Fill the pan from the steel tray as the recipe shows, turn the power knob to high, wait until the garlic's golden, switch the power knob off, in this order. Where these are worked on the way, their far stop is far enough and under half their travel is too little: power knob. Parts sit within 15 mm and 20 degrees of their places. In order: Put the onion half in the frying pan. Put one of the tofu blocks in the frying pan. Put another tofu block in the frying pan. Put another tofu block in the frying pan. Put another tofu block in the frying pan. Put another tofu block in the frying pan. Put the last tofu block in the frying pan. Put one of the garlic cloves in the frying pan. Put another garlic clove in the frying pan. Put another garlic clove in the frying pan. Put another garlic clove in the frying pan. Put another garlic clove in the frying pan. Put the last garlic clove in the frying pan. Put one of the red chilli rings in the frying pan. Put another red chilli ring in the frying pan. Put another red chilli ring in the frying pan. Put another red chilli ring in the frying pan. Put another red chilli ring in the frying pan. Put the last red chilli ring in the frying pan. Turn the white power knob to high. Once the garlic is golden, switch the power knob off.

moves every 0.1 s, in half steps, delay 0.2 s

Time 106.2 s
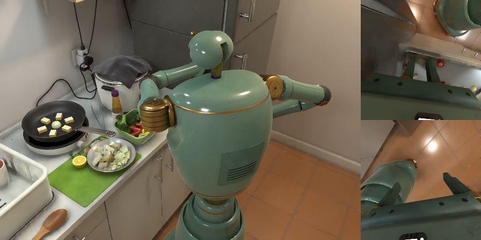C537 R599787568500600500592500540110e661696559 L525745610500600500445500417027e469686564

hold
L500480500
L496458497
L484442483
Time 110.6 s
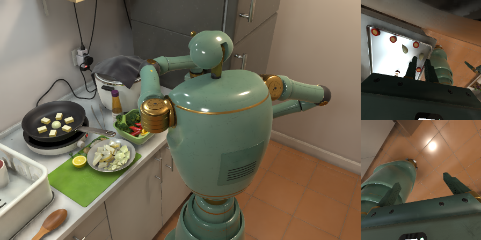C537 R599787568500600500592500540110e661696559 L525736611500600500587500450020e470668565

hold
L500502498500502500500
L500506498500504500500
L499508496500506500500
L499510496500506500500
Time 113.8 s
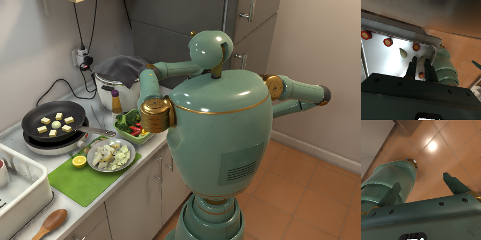C537 R599787568500600500592500540110e661696559 L523744611500600500583500444020e469674565

hold
hold
L500498500500500500490
hold
hold
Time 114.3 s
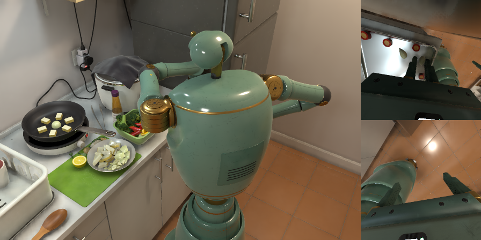C537 R599787568500600500592500540110e661696559 L523745611500600500583500444020e469675565

hold
L500480498
L499458496
L486442484
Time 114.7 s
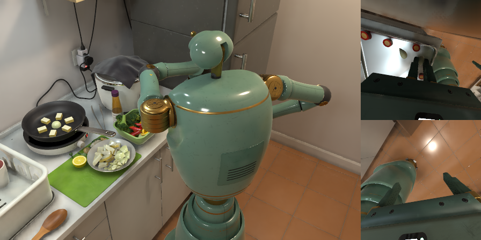C537 R599787568500600500592500540110e661696559 L523745611500600500583500444013e469674565

L469436467
L449438450
L435444438500498500500
L426452430
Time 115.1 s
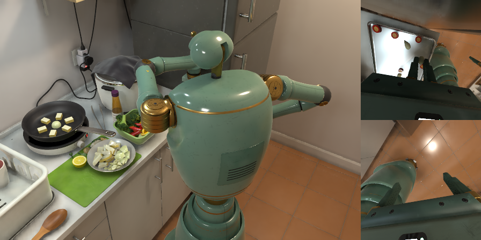C537 R599787568500600500592500540110e661696559 L520734608500600500583501444013e463667564

L422456430498498500500
L417462433
L415466435496496499500
L413468434
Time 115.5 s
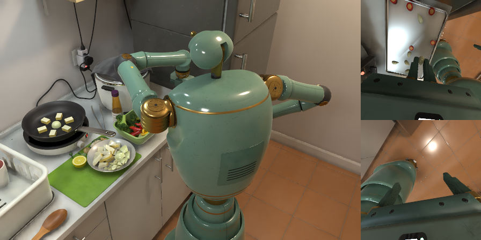C537 R599787567500600500592500540110e661696559 L505723594500600501584501445013e444657556

L411470436498498502500
L409474436498498502500
L406476437
L404478439498498500500
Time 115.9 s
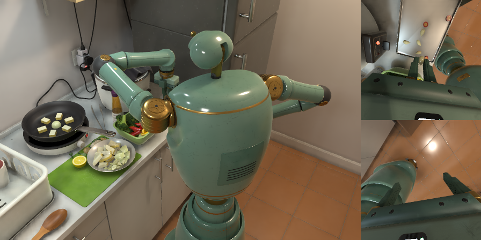C537 R599787568500600500592500540110e661696559 L486716581500600501585500447013e426651541

L403482443
L403484445498498502500
L401486445498498502500
L401488447498498502500
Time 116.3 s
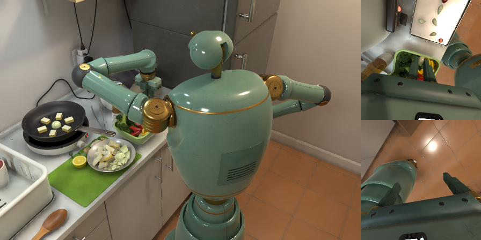C537 R598787567500600500592500540110e661696559 L466712568501600501585500448013e411651520

L401490449498496502500
L398492450
L396494452
L396498454500498502500
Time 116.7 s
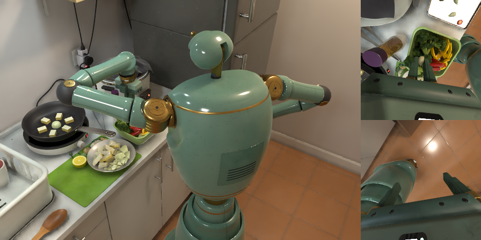C537 R598787567500600500592500540110e661696559 L445709558500600501586500450013e404655498

L395500456
L393502458498498502500
L393504460498498502500
L391506461
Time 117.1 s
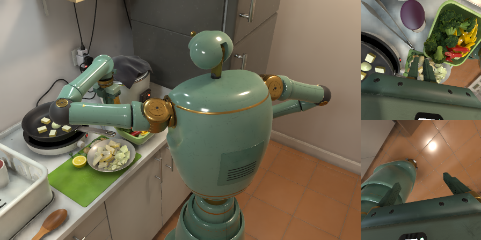C537 R599787567500600500592500540110e661696559 L423708548500600501587500451013e403662479

L391508461500496502500
L392512465
L392516467
L389520471498498502500
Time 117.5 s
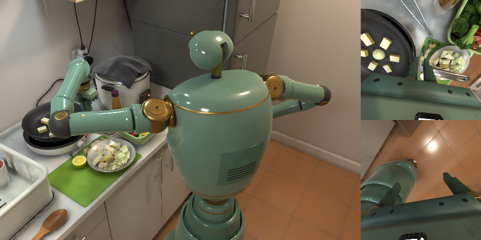C537 R599787567500600500592500540110e661696559 L400709541500600501588500452013e404667469

L391522473
L396526478500498502500
L400530481
L413530485500498502500
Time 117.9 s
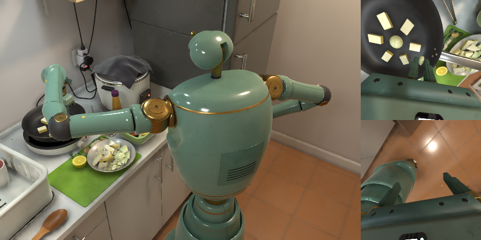C537 R598787567500600500592500540110e661696559 L377713535501600500588499453013e404668469

L431530490
L452528495501498504500e495494519
L470524497
L486512498
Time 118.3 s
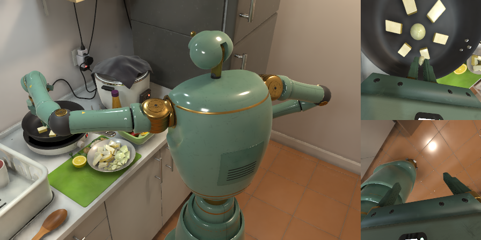C537 R598787567500600500592500540110e661696559 L359719532501600500589499454013e403668475

hold
hold
hold
hold
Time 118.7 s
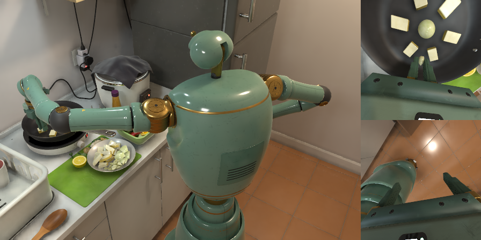C537 R598787567500600500592500540110e661696559 L355723532500600500589500455013e402667477

L497512495
L495524493
L495530495
L498528498
L502520500
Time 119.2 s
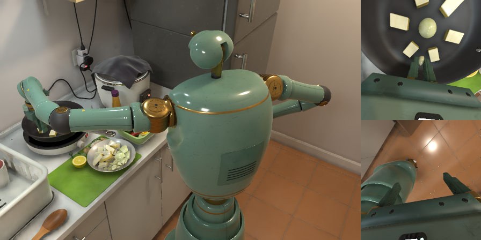C537 R599787567500600500592500540110e661696559 L355725532500600500589500455013e402668477

L502512500
hold
L500502498500500500503
L500500498
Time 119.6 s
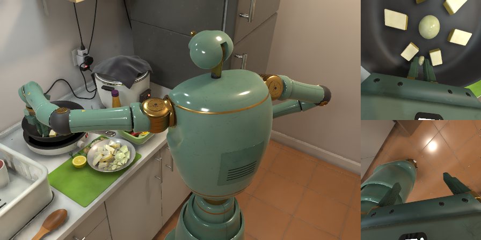C537 R598787567500600500592500540110e661696559 L354730532500600500589500455013e402669477

hold
hold
L500476500
L504452501
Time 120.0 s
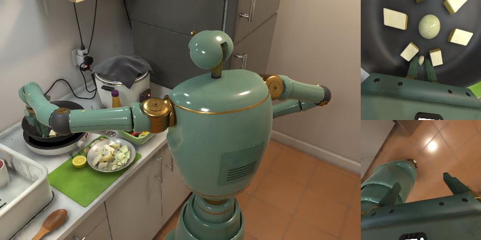C537 R599787567500600500592500540110e661696559 L354730531500600500589500455016e402669477

L524442502
L548444503498502500503
L575454509
L595466514500504498504
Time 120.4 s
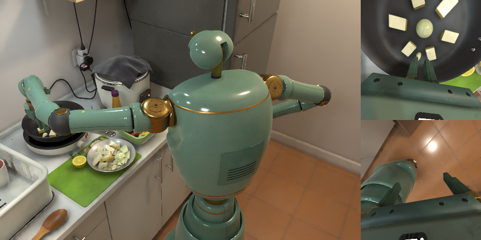C537 R598787567500600500592500540110e661696559 L358721532499600500589501455016e403668475

L603472518500504498500
L604476520
L606480524498504498500
L607482528
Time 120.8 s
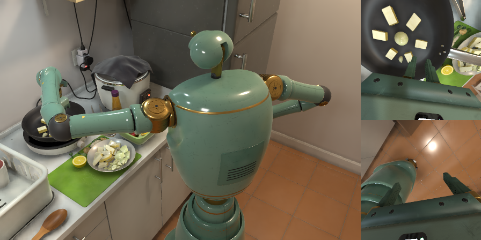C537 R599787567500600500592500540110e661696559 L377714534499600500588501453023e404668468

L607484530500504498500
L604486532500504498500
L604488534
Re500500502 L604490536500504498500e491476543
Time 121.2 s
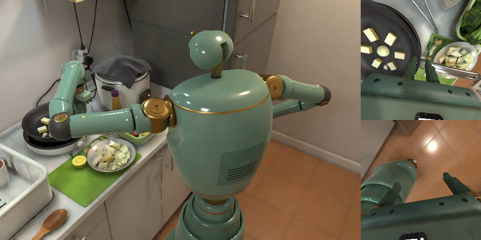C537 R599787567500600500592500540110e661696559 L400710540499600500587501450023e404668468

L604492538
L603494540500504498500
L603498544499504496500
L600500545499504496500
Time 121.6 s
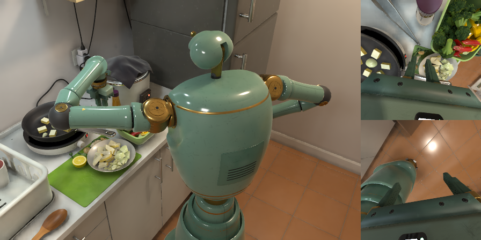C537 R599787567500600500592500540110e661696559 L421708548498600500586502448023e403663476

L602504548500504498500
L600508549500504498500
L597512553500504498500
L595516555
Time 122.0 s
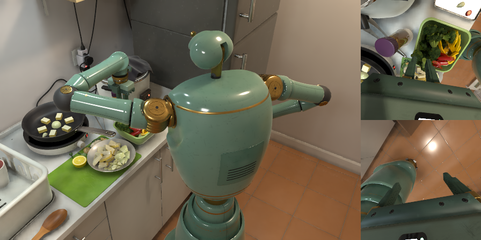C537 R599787567500600500592500540110e661696559 L443708557499600500584501446023e403657494

L595522557502504498500
L590526558502504498500
L588530560500504498500
L586534562500504498500
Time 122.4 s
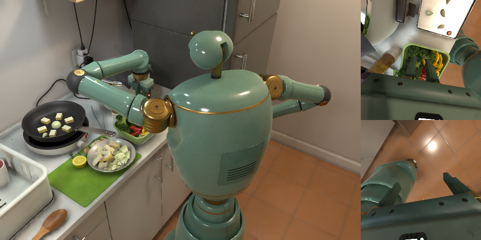C537 R599787568500600500592500540110e661696559 L462712569499600500583501444023e409653516

L582542561502504498500
L578546562502504498500
L570552561
L562556558502502498500
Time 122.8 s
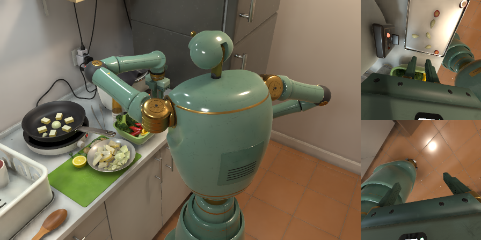C537 R599787568500600500592500540110e661696559 L480720581499600499581500441023e421655537

L549554548502504498500
L539548538
L524538526
L514528516
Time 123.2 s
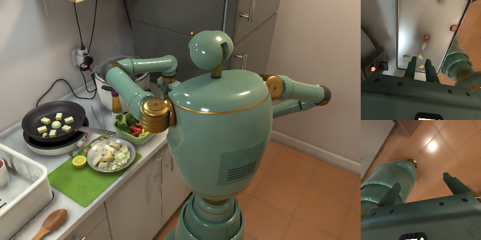C537 R599787568500600500592500540110e661696559 L492731593500600499580500440023e433663550

L507516507
hold
hold
hold
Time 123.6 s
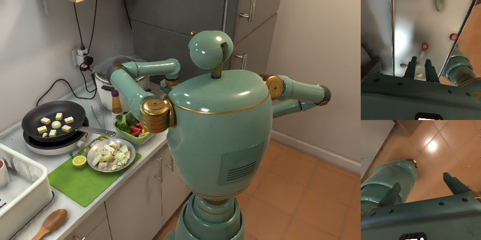C537 R599787568500600500592500540110e661696559 L494736596500600500580500440023e437667553

hold
L501514496500504500500
L501530494
L501536496500504500500
L500534498
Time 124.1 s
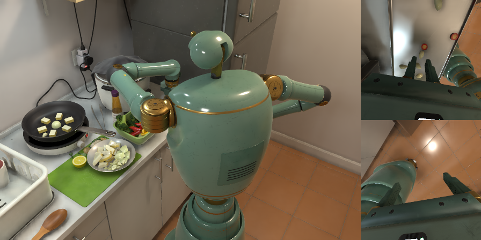C537 R599787567500600500592500540110e661696559 L495738595500600500579500438023e437668553

L500526498500500500500
L500516500
hold
hold
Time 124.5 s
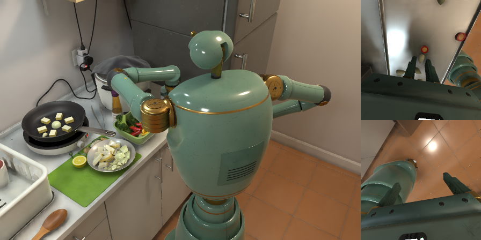C537 R599787568500600500592500540110e661696559 L495745595500600500578500438023e437673553

L500500498500500500488
hold
hold
L500498500
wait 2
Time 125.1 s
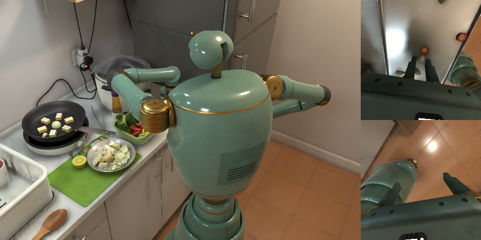C537 R599787568500600500592500540110e661696559 L495745595500600500578500438015e438674554

L500498500500500500497
L500498500500500500497
L500500498500500500497
L500500498
hold
L500496500
L500478500
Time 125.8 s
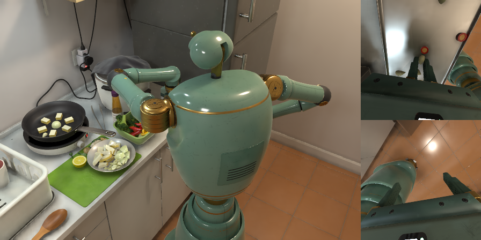C537 R599787568500600500592500540110e661696559 L495745595500600500578500438014e438674554

L498458498
L492442487500504500500
L482434471500508500500
L467432452500512500500
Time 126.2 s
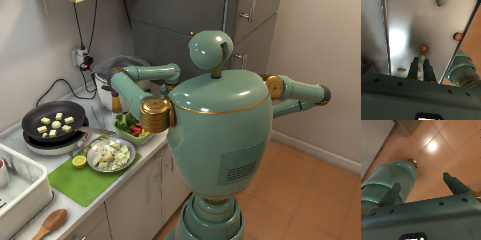C537 R599787568500600500592500540110e661696559 L494741595500600500578500438014e437671553

L453432438500514500500
L443438433500514500500
L437444432498514500500
L431450433498514500500
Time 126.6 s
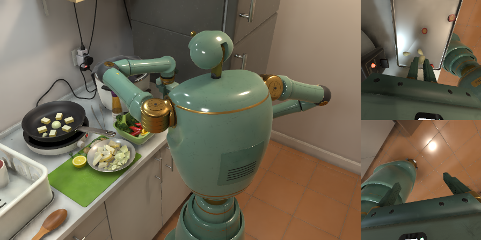C537 R599787568500600500592500540110e661696559 L488727586500600501573500432014e428661546

L425454436498514502500
L418460437498514502500
L416466441498516500500
L411470444498516500500
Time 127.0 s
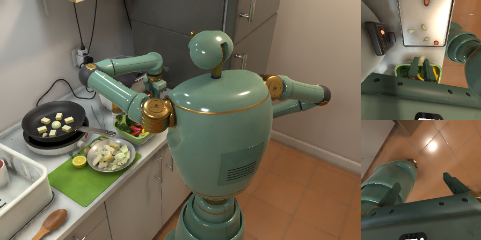C537 R599787568500600500592500540110e661696559 L473716572500600501566501424014e415655529

L407476447498514502500
L404480451498514502500
L404484455498514502500
L399490458498514502500
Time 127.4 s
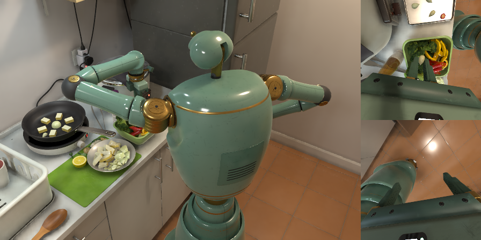C537 R598787567500600500592500540110e661696559 L454709561501600501557500418014e405656507

L397494460498514502500
L396498464500516502500
L395500470500516502500
L395504474498514502500
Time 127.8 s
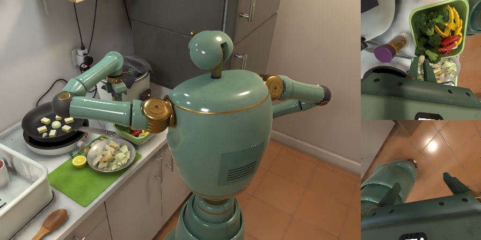C537 R599787567500600500592500540110e661696559 L433706552500600500548500412014e402661487

L392508476498514502500
L392510480500514502500
L392512482500514502500
L393514486500514500500
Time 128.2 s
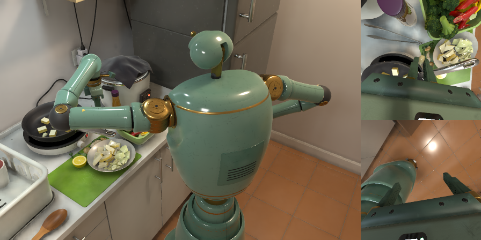C537 R599787567500600500592500540110e661696559 L411707547501600500537500407014e403665476

L393518488500514502500
L392520492500514502500
L391520496502516502500
L393522498502516502500
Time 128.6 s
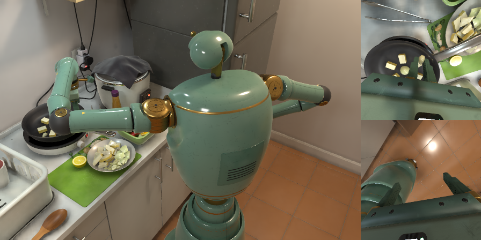C537 R598787567500600500592500540110e661696559 L388710545501600500527499404014e403667475

L395524500500514502500e495496548
L396526503499514504500
L402524505501514504500
L418524506499512504500
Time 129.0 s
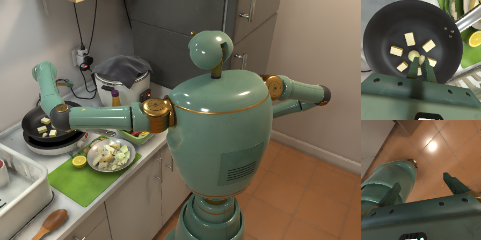C537 R598787567500600500592500540110e661696559 L366715545502600500517500401014e402667483

L434522506499508504500
L455522505500506502500
L471520504500506502500
L486512500
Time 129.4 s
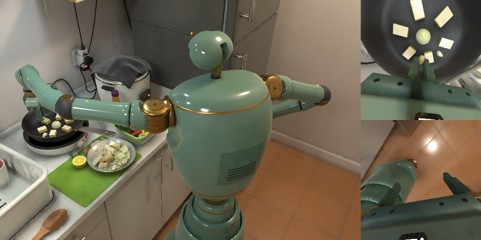C537 R598787567500600500592500540110e661696560 L348720546501600500508500400014e402668499

hold
L498500498
hold
hold
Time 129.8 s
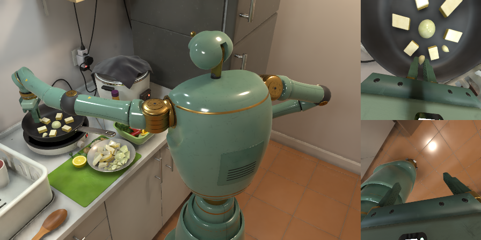C537 R598787567500600500592500540110e661696560 L345722547501600500505500400014e404670505

hold
hold
L498512498
L498524498
L498530500
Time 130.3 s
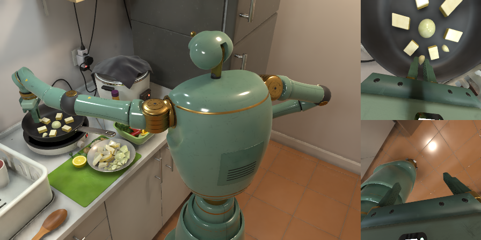C537 R598787567500600500592500540110e661696559 L344722547500600500505500400014e404670505

L500530500
L500522500
L500512498
hold
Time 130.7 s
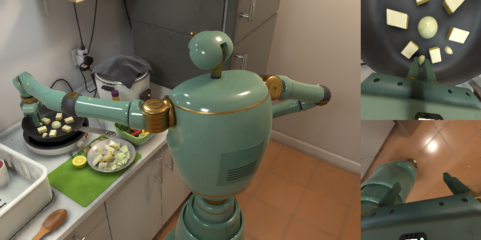C537 R598787567500600500592500540110e661696560 L344729547500600500506500400014e404672506

L500500500502500500503
hold
hold
hold
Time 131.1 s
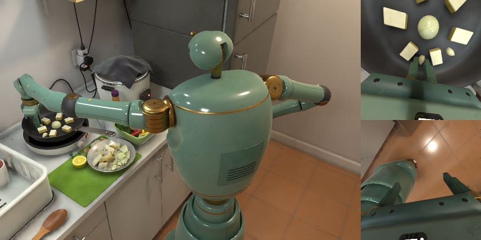C537 R598787567500600500592500540110e661696560 L344730547500600500505500400017e404673506

L502476498
L504450499
L518430503
L533422509
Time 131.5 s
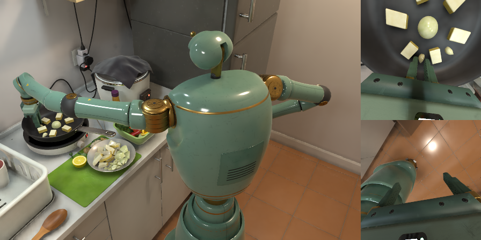C537 R598787568500600500592500540110e661696559 L344727547500600500505500400017e403672505

L553420512498502500500e497466455
L572424517498502500507
L584430519
L590438520500502498500
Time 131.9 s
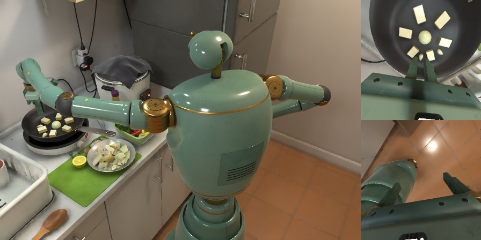C537 R598787568500600500592500540110e661696559 L353711549499600500505500400018e402666498

L594444522500504498500
L598450523
L602458523
L605464526499502496500
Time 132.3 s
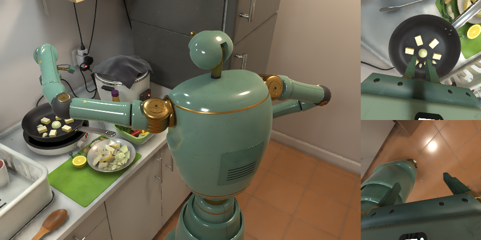C537 R598787567500600500592500540110e661696559 L372698553498600501503501400024e402662489

L607472526499504496500
L607478526
L610486525500502498500e504478513
L609494527500502498500e505476519
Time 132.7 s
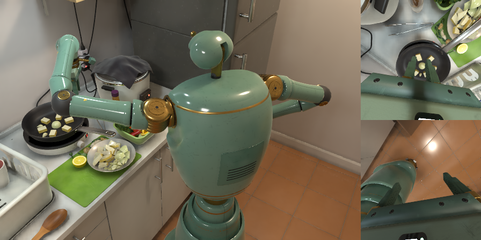C537 R598787567500600500592500540110e661696559 L394691558499600500501500400024e403658489

L611502527
L609508527498502498500
L609516527498504498500
L608524524
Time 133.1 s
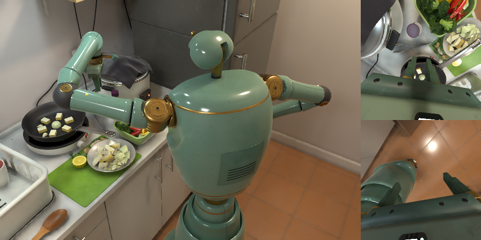C537 R599787567500600500592500540110e661696559 L417690563499600500500500400024e404654493

L606530524500502498500
L603536526500502498500
L602546523
L600552523500502498500
